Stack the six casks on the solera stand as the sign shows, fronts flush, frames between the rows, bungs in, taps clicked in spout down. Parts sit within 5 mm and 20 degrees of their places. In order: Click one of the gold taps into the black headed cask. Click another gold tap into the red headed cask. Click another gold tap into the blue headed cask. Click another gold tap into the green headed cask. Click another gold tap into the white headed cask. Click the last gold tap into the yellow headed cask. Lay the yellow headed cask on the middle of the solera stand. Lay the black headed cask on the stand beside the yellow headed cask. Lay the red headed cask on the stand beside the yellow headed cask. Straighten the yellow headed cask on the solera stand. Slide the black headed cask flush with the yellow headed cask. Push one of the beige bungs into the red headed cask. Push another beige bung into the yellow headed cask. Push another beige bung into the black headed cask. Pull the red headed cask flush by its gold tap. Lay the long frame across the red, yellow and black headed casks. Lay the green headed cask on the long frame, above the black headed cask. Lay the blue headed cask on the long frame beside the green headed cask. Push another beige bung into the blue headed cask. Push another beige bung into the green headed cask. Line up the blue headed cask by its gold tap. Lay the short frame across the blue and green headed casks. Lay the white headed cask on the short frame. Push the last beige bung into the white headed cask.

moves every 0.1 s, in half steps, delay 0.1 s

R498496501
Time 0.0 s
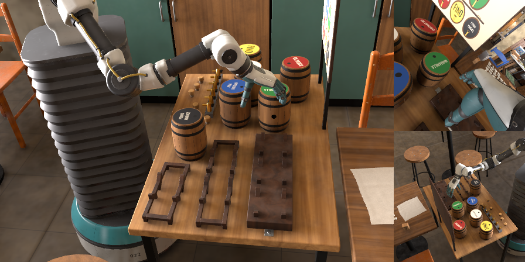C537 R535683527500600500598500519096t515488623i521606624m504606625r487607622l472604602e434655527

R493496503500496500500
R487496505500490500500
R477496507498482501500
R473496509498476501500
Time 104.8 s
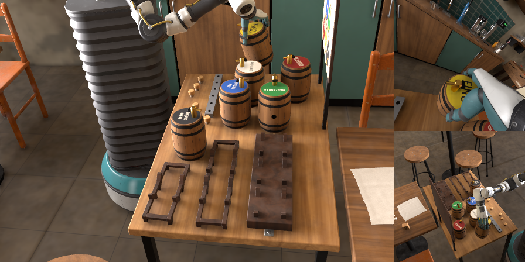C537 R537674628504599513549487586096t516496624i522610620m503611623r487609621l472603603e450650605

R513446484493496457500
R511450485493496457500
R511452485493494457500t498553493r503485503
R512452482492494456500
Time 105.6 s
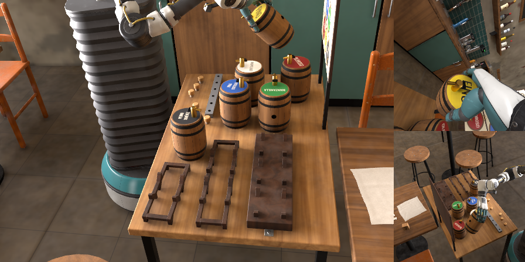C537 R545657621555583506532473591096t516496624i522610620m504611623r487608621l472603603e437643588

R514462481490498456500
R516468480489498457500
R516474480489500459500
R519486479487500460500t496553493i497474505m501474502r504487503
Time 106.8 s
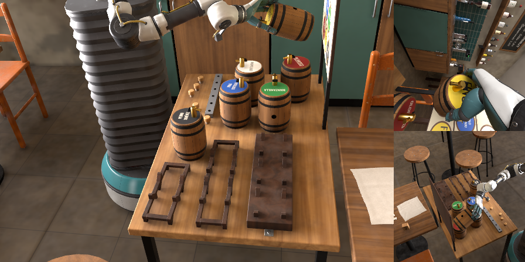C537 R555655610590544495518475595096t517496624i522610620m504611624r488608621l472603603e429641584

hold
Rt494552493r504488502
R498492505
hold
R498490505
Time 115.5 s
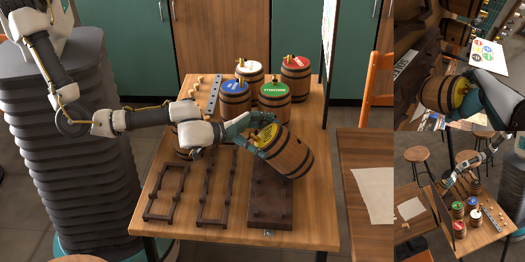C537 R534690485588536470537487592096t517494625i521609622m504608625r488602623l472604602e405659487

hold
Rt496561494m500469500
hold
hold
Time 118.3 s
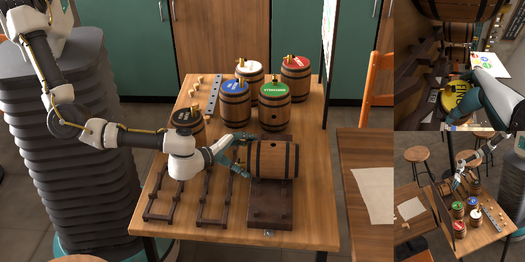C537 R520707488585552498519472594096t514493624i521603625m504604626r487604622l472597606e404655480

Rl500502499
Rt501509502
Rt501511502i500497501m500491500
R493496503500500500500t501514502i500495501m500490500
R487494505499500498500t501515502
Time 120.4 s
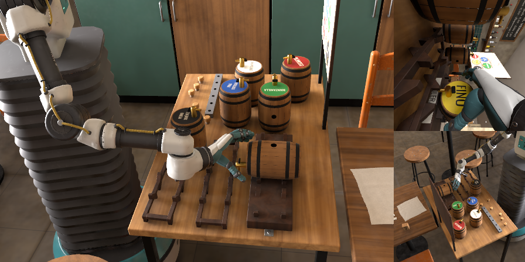C537 R519707488585552498519472594096t515477617i521617618m504617619r488617615l473609599e403655479

R500496504r500501500l499504497
Rl499504497
R498496505l499504497
Rl499504497
R499496503
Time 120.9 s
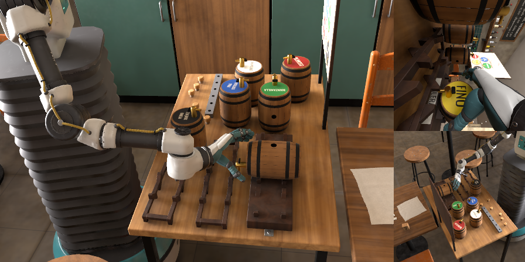C537 R519707489585552498519472594096t516477617i521617618m504617619r488618615l473612597e402655479

hold
hold
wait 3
R498498501
hold
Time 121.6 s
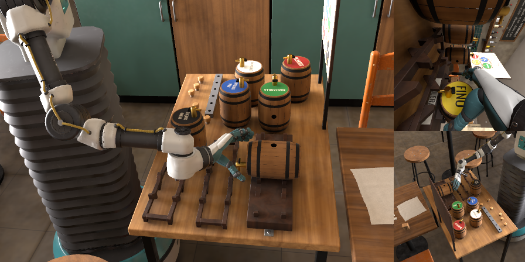C537 R519707489585552498519472594096t516477617i521617618m504617619r488618615l472614595e402655479

hold
hold
R513500495493496499500
R527502487488492498500
R540502486488494498500
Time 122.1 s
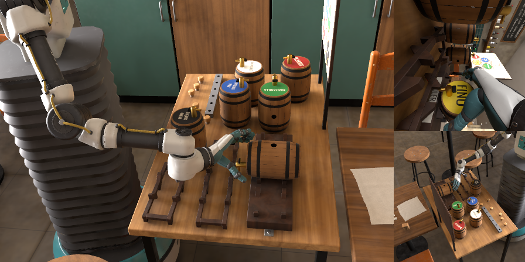C537 R520708488586552498518474595096t516477617i521617618m504617619r488618615l472614595e403655480

R539500490
R527498497
hold
hold
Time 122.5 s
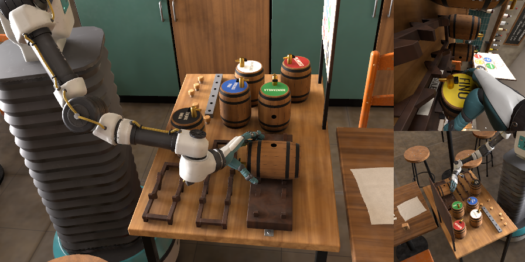C537 R527709486586551498516477596096t516477617i521617618m504617619r488618615l472614595e414653483

R496494502500500500500t500503502i500495503m500495503r500494504l500495504
Rt500504503
Rt500504503i500497502m500495503r500494504l500495504
Rt500503502i500501499m500496503r500493503l500495504
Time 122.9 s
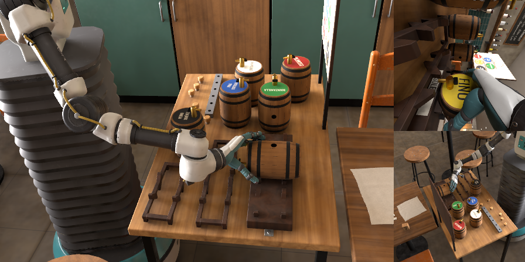C537 R527708486586551498516477596096t515479619i521614620m504613621r488613619l472610598e414652483

Rm500496503r500493503l500493505
Rt500506503m500495503r500494502
Rt500506503m500499500r499500500l500496503
Rr500501500l500496502
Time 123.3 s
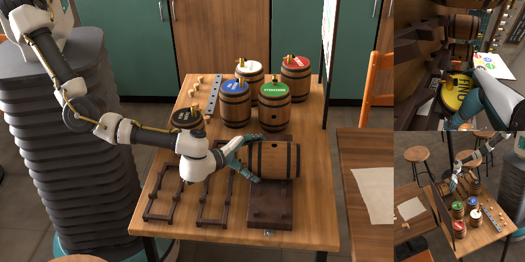C537 R527708486586551498516477596096t515483621i521615619m504610624r488607621l472602603e414652483

Rt500507501i499497501m500495501r500499500l500502499
Rt500519504i499491504m501489503r501496501
Rt500531503i499484505m501485503r501493502
Rt500532502i500484504m500484502r501493502
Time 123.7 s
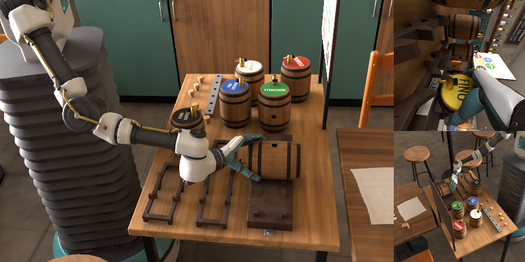C537 R527708486586551498516477596096t516491623i521610621m504609625r488607621l472604603e414652483

Rt500531502m500483502r500492502
Ri500488503
Rr500491502
Ri499489503r501491502
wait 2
R491496504
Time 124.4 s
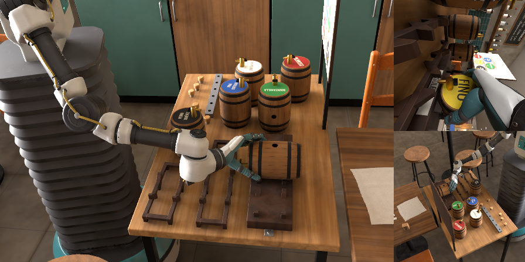C537 R527708486586551498516477596096t516491623i521609621m503609625r487607621l472604603e414652483

R483496505t498531502m502483502
R483496505
hold
Rt496531502
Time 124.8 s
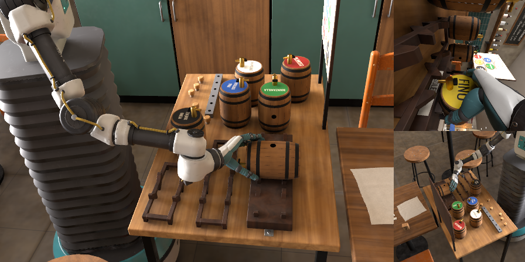C537 R525708486586551498516477596096t517491623i521609621m503609625r487607621l472604603e411653482

hold
hold
Rt498515502i500494502m501491501r501495501
Rt501500500i500500501m500499500r500499500
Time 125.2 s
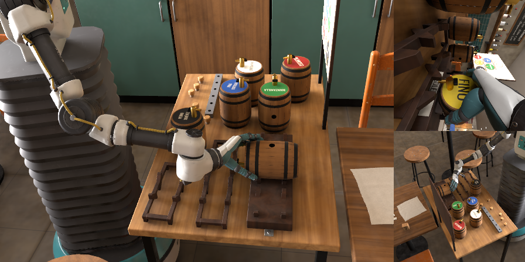C537 R525708486586551498516477596096t516491623i521610620m503610624r487608621l472604603e411653482

R498496505t501498500i500502499m500502499r500502499l500502499
Rt500496499i500503497m500504497r500504498l500504497
Rt500491497i500511491m500509493r500510494l500510493
Rt499485492i500514491m501508494
Rt498489493i500509495m501504497
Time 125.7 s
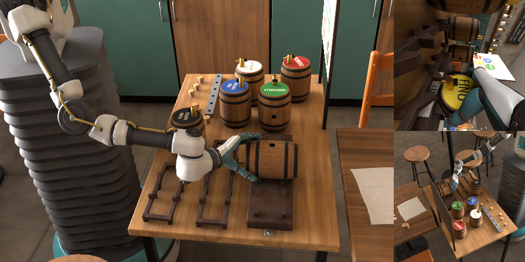C537 R525708486586551498516477596096t516484621i521617615m503616620r487614617l472609599e411654482

Rt499495496i500500501m501500500r501502499l500503497
Rt500501500i500494505
Rt500501501i500494506
hold
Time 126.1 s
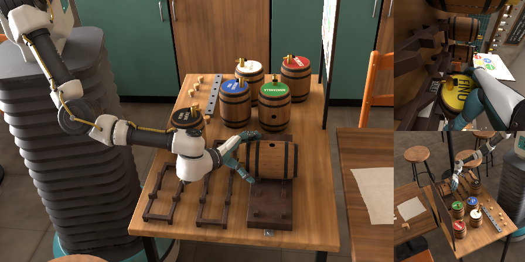C537 R525708486586551498516477596096t515476617i521619616m504618618r488618615l473612597e411654482

hold
Ri500499500
R500494504
hold
R499494507
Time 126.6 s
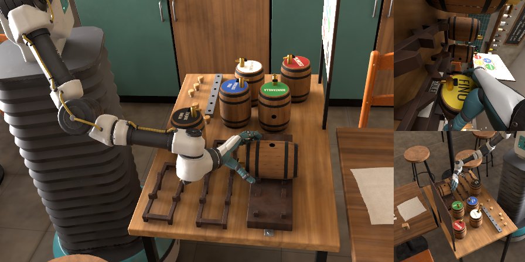C537 R525708487586551498516477596096t515476617i521617618m504618619r488618615l473611597e411654482

hold
hold
hold
R478490505
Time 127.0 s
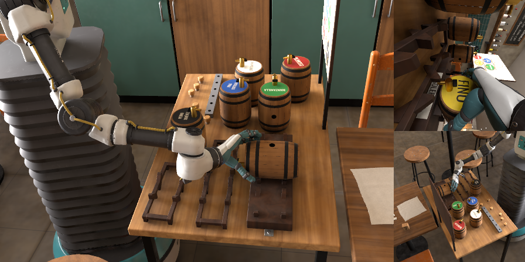C537 R525708487586551498516477596096t515476617i521617617m504618619r488618615l473611597e411654482

R456484508
R436480512
R430476514t500502500i500498501m500498501r500498501l499502499
R436476518501498502500t500506502i500497501
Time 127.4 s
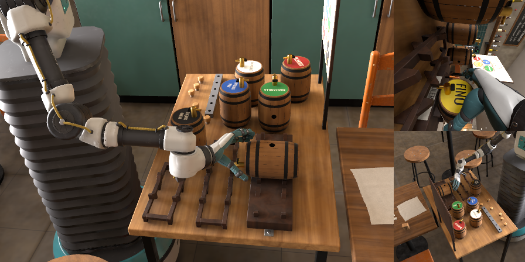C537 R518706488586551498516477596096t515476617i521617617m504618619r488618615l473611597e401655478

R450476521502498504500t500501501i500499501
R468470526502496510500t500508503i500497501m500498500
R479462533502494516500t500516505i500493503m500496501
R481452538501494523500t500498499i500501500m500500501
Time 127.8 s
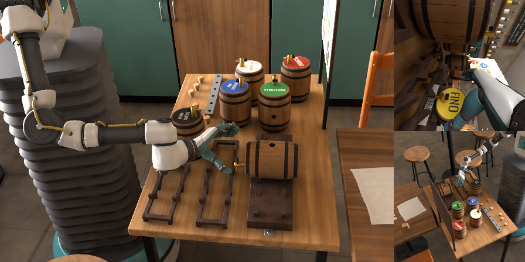C537 R507701492583555500515477596096t515482619i521614619m504615619r488616616l472613596e389653472

R477448544503494527500i500503499m500501500
R471444551502496530500
R469442554500498530500
R460440560497500534500
